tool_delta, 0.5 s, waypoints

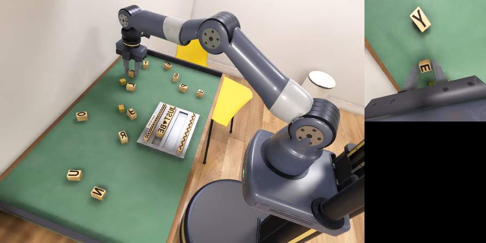R -123 592 801, 0 100 0, 94 0 -35, 35. Base. Camera 627, 11 73 67, 99 -15 0

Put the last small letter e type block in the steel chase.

R500500497500500500479 B500500500
